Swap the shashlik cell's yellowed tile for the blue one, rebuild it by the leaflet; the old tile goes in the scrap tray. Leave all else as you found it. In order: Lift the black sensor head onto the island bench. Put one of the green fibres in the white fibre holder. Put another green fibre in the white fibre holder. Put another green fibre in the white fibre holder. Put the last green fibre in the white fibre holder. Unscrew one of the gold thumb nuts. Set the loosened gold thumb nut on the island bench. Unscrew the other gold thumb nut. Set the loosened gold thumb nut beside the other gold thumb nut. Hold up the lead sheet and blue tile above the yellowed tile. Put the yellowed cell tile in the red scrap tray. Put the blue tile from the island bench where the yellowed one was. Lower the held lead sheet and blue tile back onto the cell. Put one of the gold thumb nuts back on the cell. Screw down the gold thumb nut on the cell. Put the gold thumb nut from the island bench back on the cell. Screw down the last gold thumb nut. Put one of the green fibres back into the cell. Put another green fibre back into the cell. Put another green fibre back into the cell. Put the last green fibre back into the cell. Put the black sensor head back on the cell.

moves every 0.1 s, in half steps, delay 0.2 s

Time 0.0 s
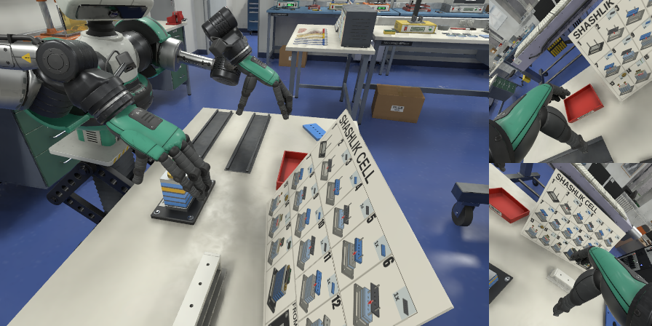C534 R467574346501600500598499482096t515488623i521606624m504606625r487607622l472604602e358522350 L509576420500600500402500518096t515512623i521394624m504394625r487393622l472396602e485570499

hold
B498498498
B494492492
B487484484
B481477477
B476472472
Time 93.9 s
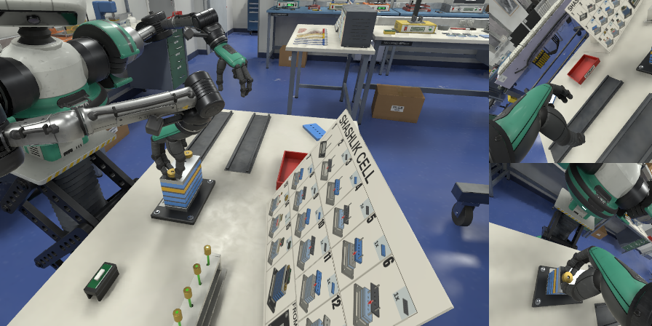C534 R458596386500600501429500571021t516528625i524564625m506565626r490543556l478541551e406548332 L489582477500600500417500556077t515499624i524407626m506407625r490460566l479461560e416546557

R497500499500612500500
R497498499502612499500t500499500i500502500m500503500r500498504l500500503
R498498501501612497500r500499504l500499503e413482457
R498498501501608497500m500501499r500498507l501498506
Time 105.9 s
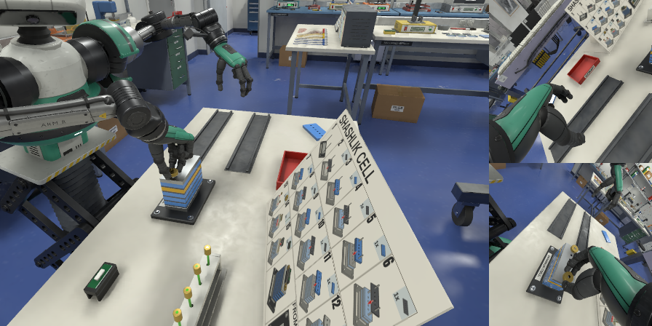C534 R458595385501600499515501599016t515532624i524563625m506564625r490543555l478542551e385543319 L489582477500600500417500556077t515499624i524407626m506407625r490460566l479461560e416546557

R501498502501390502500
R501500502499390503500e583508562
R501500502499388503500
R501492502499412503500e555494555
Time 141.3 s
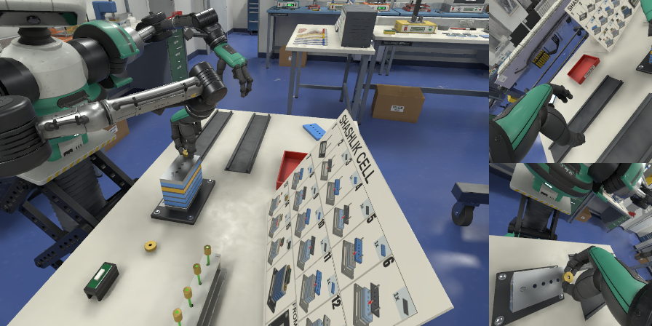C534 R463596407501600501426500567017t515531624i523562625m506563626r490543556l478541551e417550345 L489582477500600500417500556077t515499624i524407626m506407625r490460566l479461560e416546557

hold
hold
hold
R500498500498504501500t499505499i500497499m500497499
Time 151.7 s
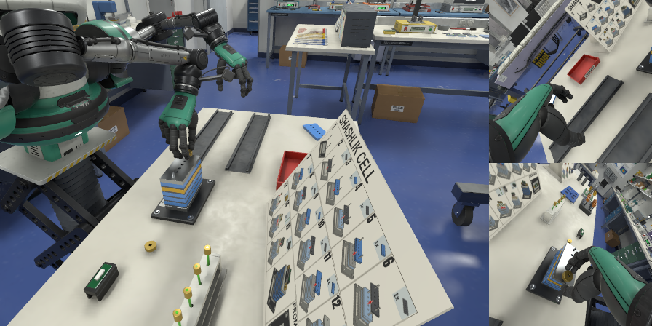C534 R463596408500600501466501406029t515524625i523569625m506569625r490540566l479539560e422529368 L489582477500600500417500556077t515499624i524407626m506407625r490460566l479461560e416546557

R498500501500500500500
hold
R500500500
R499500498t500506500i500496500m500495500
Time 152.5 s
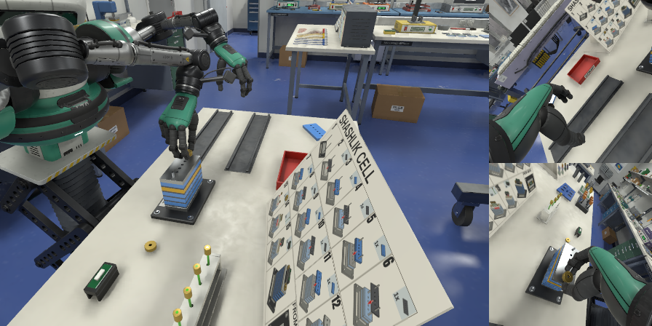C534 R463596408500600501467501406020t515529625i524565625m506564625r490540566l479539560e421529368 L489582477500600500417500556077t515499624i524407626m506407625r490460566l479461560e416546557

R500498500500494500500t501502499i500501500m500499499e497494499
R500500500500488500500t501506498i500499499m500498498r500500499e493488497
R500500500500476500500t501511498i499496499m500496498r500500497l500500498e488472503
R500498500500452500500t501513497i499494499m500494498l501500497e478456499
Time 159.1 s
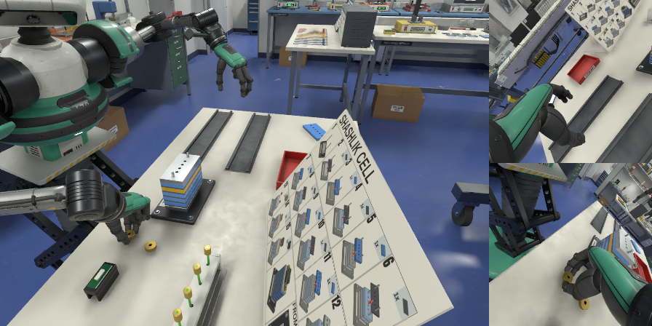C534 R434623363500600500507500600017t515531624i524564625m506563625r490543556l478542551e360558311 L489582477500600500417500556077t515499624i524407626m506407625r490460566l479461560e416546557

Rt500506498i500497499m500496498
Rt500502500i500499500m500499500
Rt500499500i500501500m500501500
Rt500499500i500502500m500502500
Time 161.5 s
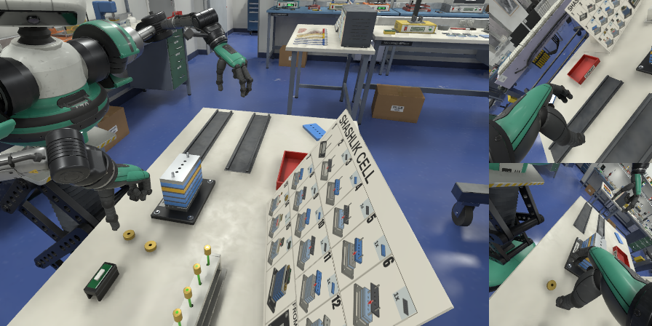C534 R437605367501600500531500595077t514500625i524593625m506593626r490540566l478539560e356554311 L489582477500600500417500556077t515499624i524407626m506407625r490460566l479461560e416546557

R514466519500538500500
R514466519500538500500e497484499
R514466519502538499500e504482502
R514466519500540500500
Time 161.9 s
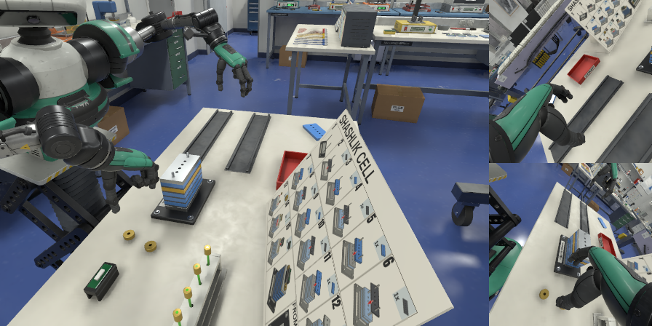C534 R440598371500600500556500583077t514500625i524593625m506593626r490540566l478539560e355552311 L489582477500600500417500556077t515499624i524407626m506407625r490460566l479461560e416546557

R515468521500540500500
R518472522500538500500
R519478523500538500500
R521484527499540498500
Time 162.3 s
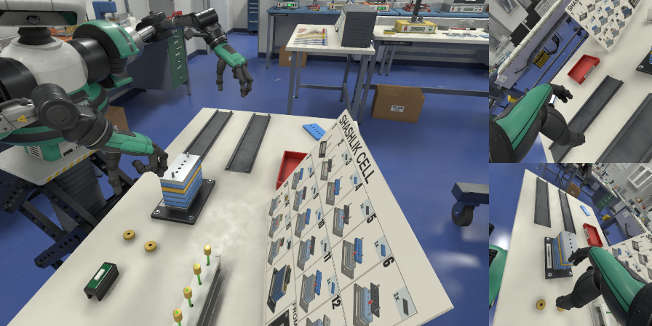C534 R444591375500600500577500563077t514500625i524593625m506593626r490540566l478539560e357549311 L489582477500600500417500556077t515499624i524407626m506407625r490460566l479461560e416546557

R522488529499540498500
R523494530502538499500
R526498531502538499500
R525500534500540500500e562474516
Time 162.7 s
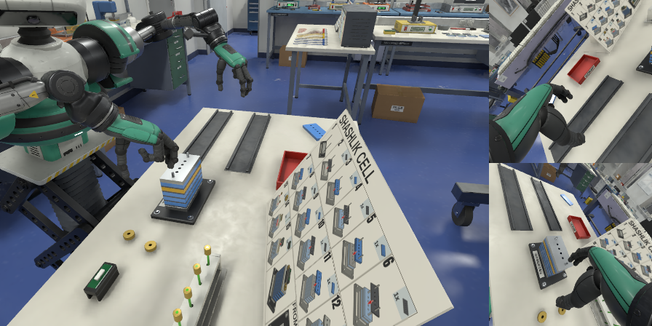C534 R448588381501600500592500540077t514500625i524593625m506593626r490540566l478539560e366546312 L489582477500600500417500556077t515499624i524407626m506407625r490460566l479461560e416546557

R525500534500540500500e565470521
R525498534500540500500
R524500532500538500500
R526498531499538498500
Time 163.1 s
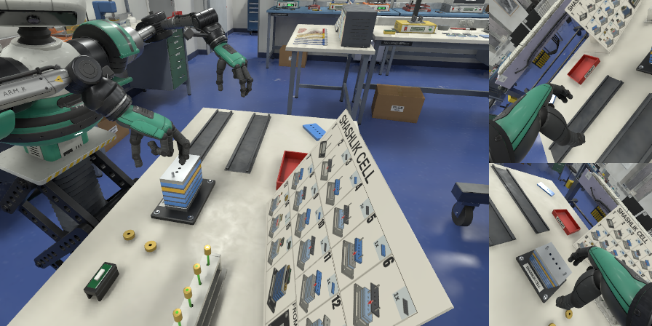C534 R454588388500600501599500513077t514500625i524593625m506593626r490540566l478539560e379540316 L489582477500600500417500556077t515499624i524407626m506407625r490460566l479461560e416546557

R523502530499536498500
R521508527500532500500
R515518521500526500500
R510532513500516500500
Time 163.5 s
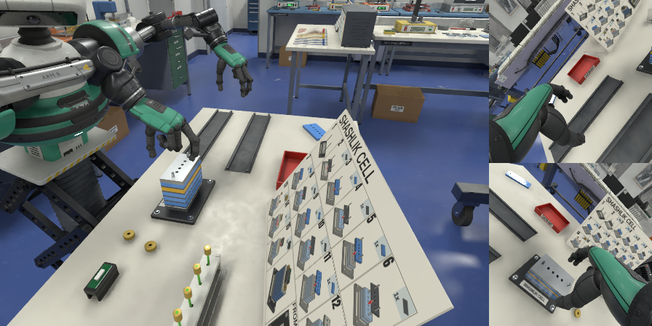C534 R459588394501600500599499486077t514500625i524593625m506593626r490540566l478539560e392537323 L489582477500600500417500556077t515499624i524407626m506407625r490460566l479461560e416546557

R503540505
R500534500500502500500e507506503
R498522501
R501510502
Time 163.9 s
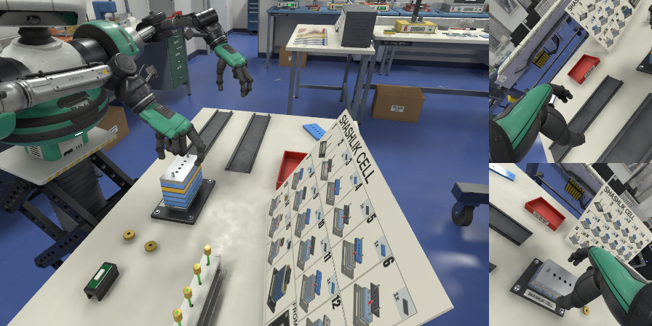C534 R461595396500600501597500476077t514501625i524593625m506593626r490540566l478539560e397539326 L489582477500600500417500556077t515499624i524407626m506407625r490460566l479461560e416546557

hold
hold
R499498498
hold
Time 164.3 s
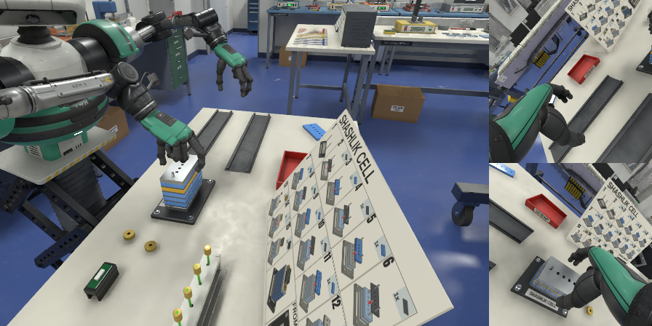C534 R461597397500600501597500476077t514501625i524593625m506593626r490540566l478539560e397539326 L489582477500600500417500556077t515499624i524407626m506407625r490460566l479461560e416546557

hold
hold
R500518500t501504500i500495500m500495500
R499534498
R499536498i500495500m500495500
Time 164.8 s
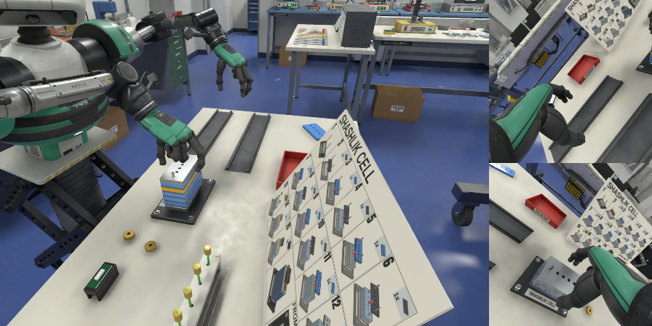C534 R461597396501600500597500476077t514501625i524592625m506592626r490540566l478539560e397540326 L489582477500600500417500556077t515499624i524407626m506407625r490460566l479461560e416546557

R499524498t500504500i500495500m500495500
R498514501t500504500i500495500m500495500
Rt500504500i500495500m500495500
Rt500504500i500495500m500495500
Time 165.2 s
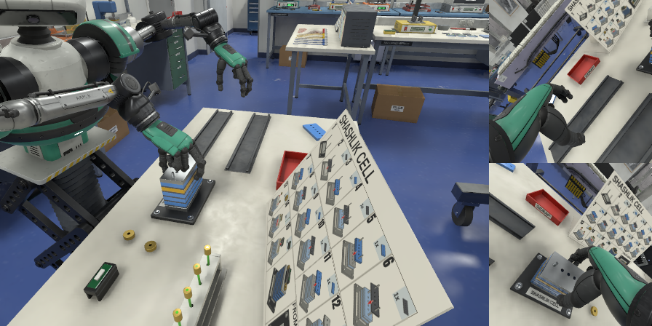C534 R461604396500600500597500476065t515506625i524585625m506586626r490540566l478539560e398542326 L489582477500600500417500556077t515499624i524407626m506407625r490460566l479461560e416546557

R500498500t500504500i500495500m500495500
Rt500504500i500495500m500494500
Rt500504500i499500500m500499500
Rt500500499i499499500m500499499
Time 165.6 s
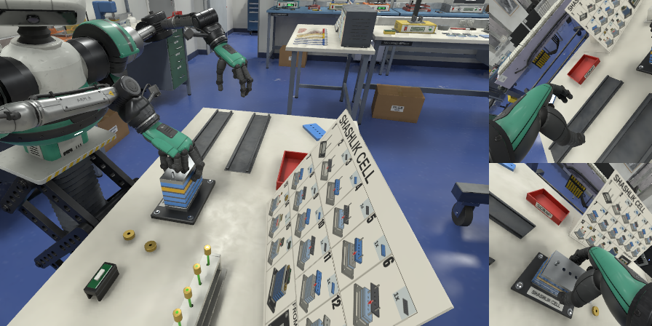C534 R461604396500600500597500476055t515510625i524580625m506580626r490540566l478539560e398542326 L489582477500600500417500556077t515499624i524407626m506407625r490460566l479461560e416546557

Rt500508499i499496499m500495498r500500499l501500499
Rt501516498i499491499m500490498r500500497l501500497
Rt501522497i499488498m500488497
Rr500500497l501500497
Rt501522497i500488498m499488497r500500497l500500498
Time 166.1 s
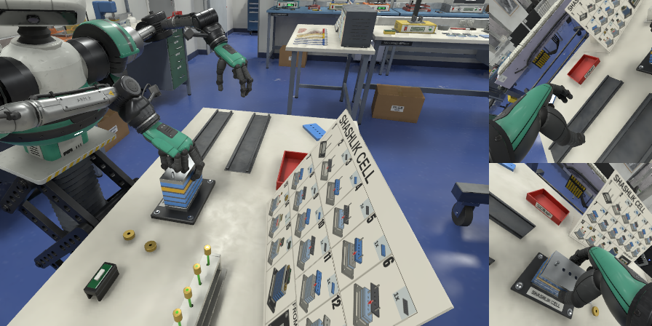C534 R461604396500600500597500476051t515512624i523578625m507578625r490540564l479539557e398542326 L489582477500600500417500556077t515499624i524407626m506407625r490460566l479461560e416546557

Rr500500497l500500498
R500492500r500500497l500500498
R500482500r500500497l500501498
R500468500
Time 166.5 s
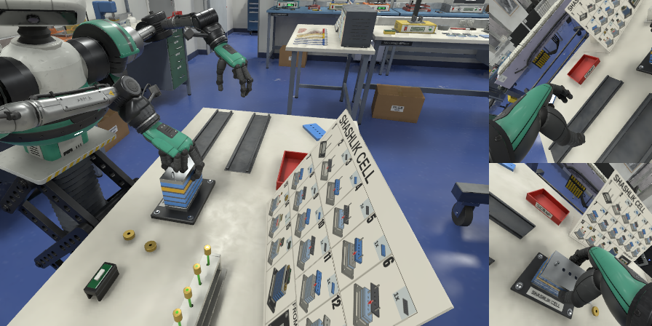C534 R461604396500600500597500476050t515513624i524578625m506578625r490540560l479539555e398542326 L489582477500600500417500556077t515499624i524407626m506407625r490460566l479461560e416546557

R498456501r500501498l500501498
R498450501
R499446498e490474499 L498496501
R494450487r499501499l500501499e480476491 L497476499
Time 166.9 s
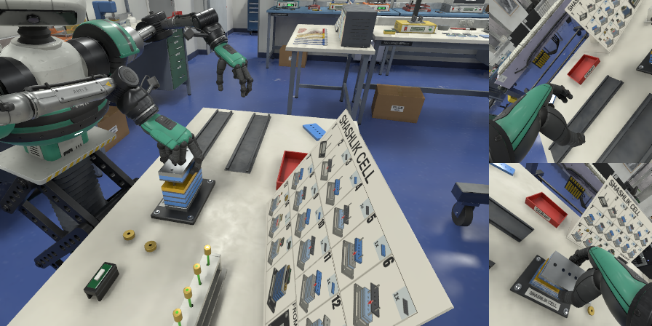C534 R461597396500600501597500476050t515512624i524578625m506578625r491540558l479541552e397540326 L489582477500600500417500556077t515499624i524407626m506407625r490460566l479461560e416546557

R488458472 L496454493500498500500
R478474445 L485452464501496502500
R472486423r500501499 L474468431503492501500
R469492411 L466492406503490501500
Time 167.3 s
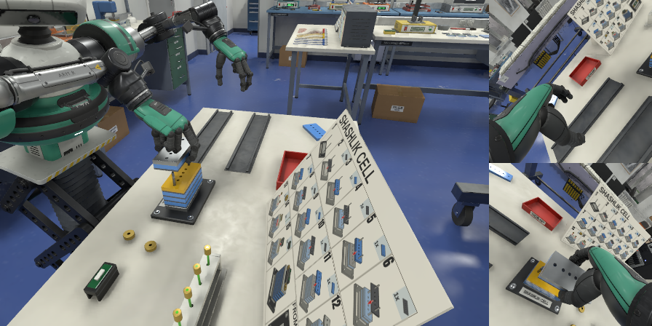C534 R458589391501600500597500476050t515512624i524578625m506578625r490541557l478542551e390537322 L488575475500600500416500554077t515499624i524407626m506407625r490460566l479461560e421548556

R468494409e399518461 L462512396502488499500
R466494411e398520469 L461524395502488499500e610554419
R465492413e401524476 L459526396503488498500e606544404
R465492413e402528485 L458524394504488500500
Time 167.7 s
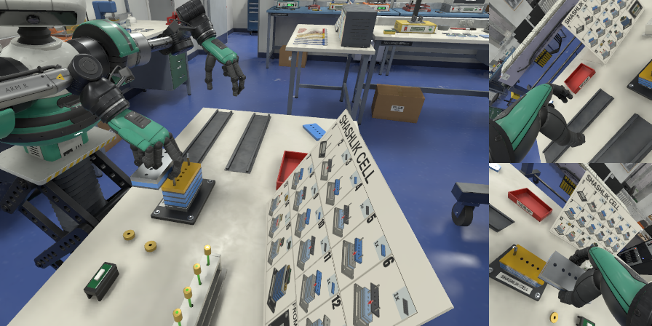C534 R452588371501600500597499476050t515512624i524578625m506578625r490542556l478542551e369542313 L481576454500600501412500547077t515499624i524407626m506407625r490460566l479461560e442559543

R467492412e406528492 L458524394503488501500
R467492412 L458524394502488499500e571510379
R467492412 L458524394502486499500e559482382
R469492418 L459524396502486499500e546456385
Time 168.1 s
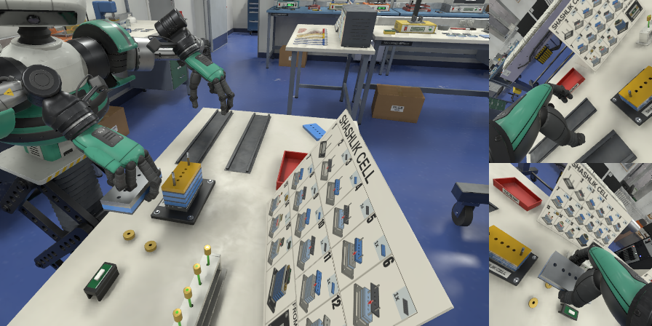C534 R445587353501600500597499476050t515512624i524578625m506578625r490542556l478542551e349548311 L473581432500600503408499539077t515499624i524407626m506407625r490460566l479461560e461564519

R471492426 L462522396502488499500e533442386
R476494437 L461522399500488500500e520438387
R480496449 L462522404500488500500e508436392
R488500465 L469528418500490500500e499440411
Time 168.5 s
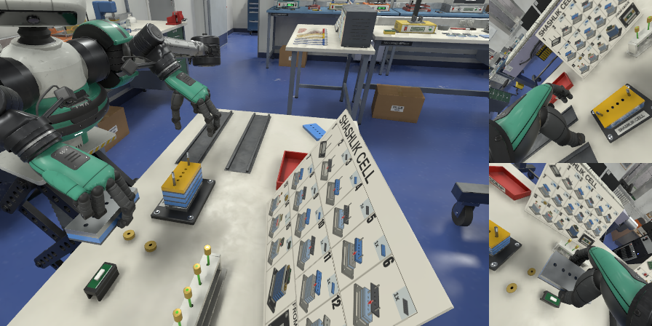C534 R439587337501600500597499476050t515512624i524578625m506578625r490542556l478542551e336553313 L465586410501600505405499530077t515499624i524407626m506407625r490460566l479461560e468554495

R492506479 L476536437500492500500e494458429
R496508493 L485544464e494484456
R498506501 L493544485
L499536498
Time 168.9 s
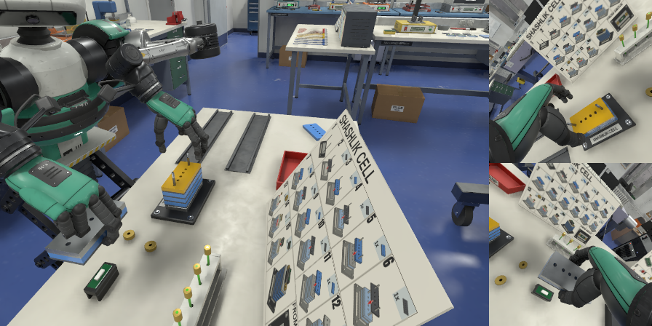C534 R437589331501600500597499476050t515512624i524578625m506578625r490542556l478542551e332554315 L459593396501600506403500524077t515499624i524407626m506407625r490460566l479461560e468545480

L499524503
L499512503
hold
hold
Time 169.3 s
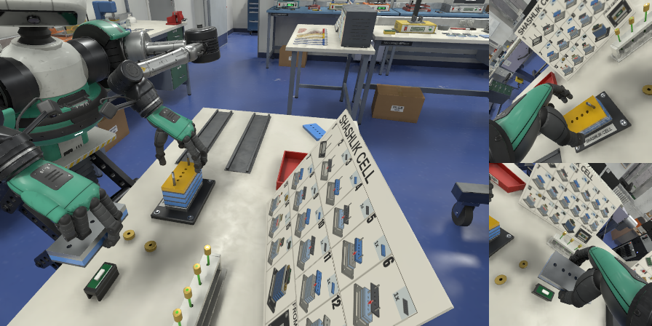C534 R437589332501600500597499476050t515512624i524578625m506578625r490542556l478542551e332555315 L459599396501600505403499524077t515499624i524407626m506407625r490460566l479461560e468547479

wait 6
L498498501
hold
hold
L500516500t500494500i500504500m500505500
L500534500
L500536500t500494500i500504500m500505500
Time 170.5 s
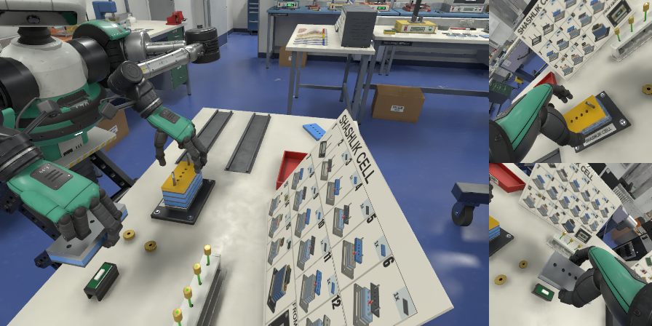C534 R437589332501600500597499476050t515512624i524578625m506578625r490542556l478542551e332555315 L459599396501600505403500524077t515499624i524407626m506408625r490460566l479461560e468548479

L500526500t500495500i500504500m500505500
Lt500495500i500504500m501505500
L498504501t500495500i500504500m501505500
Lt500495500i500504500m500505500
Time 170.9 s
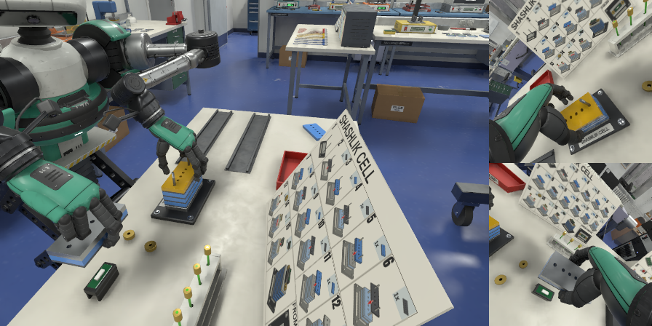C534 R437589332501600500597499476050t515512624i524578625m506578625r490542556l478542551e332555315 L459606396501600505403499524063t515491624i524413626m506415625r490460566l479461560e468551479

Li500505500m500505500
Lt500501500i500504500m500505500
Li500505500m500500499
Li500505500m500499500
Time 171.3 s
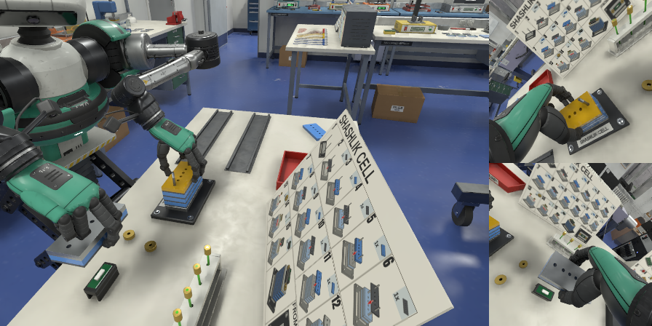C534 R437589332501600500597499476050t515512624i524578625m506578625r490542556l478542551e332555315 L459606396501600505403500524054t515488624i524418626m506419626r490460566l479461560e468551479

Lt500499500i500500499m500501500
Lt500493500i500502500m500504500r500499499l500500499
Lt500488499i499505499m500507499r500500497l500500497
Lt501485498i499508499m500508498l501500497
Lr500500497
L499496503t501485498i500508499m499509498r500500497l501499498
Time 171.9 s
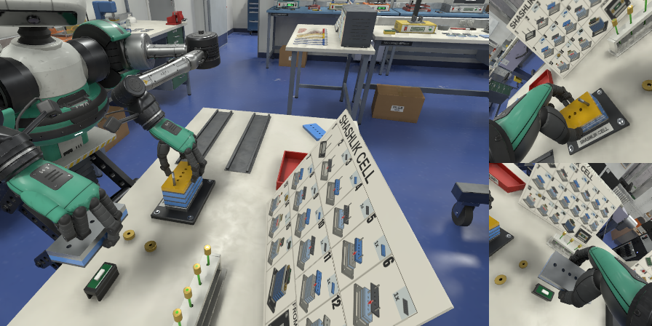C534 R437589332501600500597499476050t515512624i524578625m506578625r490542556l478542551e332555315 L459606396501600505403499524052t515487624i524420625m507420625r490460564l478461558e468551479

L499490503r500500497l501500498
L498482501r500500497l500500498
L498474501r500500497l500500498
L500466500e498478501
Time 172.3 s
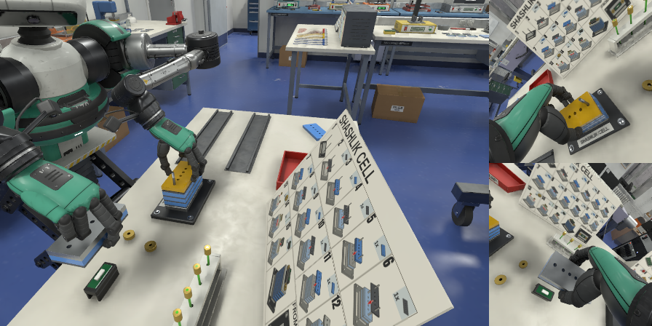C534 R437589332501600500597499476050t515512624i524578625m506578625r490542556l478542551e332555315 L459605396501600505403499524051t515487624i524421625m506421625r490460561l479460555e468550479

L500460500r500499497l500499498
L498460501
L498460501
L501460502r499499499l500499498
